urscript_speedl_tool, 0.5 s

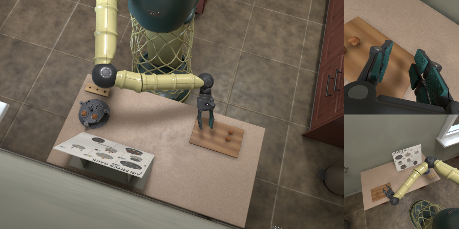R 222 1324 393, 8 62 -78, -100 0 -10, 42. Camera 1442, 3 95 32, 100 -3 0

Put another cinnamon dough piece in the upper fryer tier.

speedl(in_tool([0.006, -0.231, 0.059, 0.30, 0.04, -0.22]), a=5)
rq_move(159)
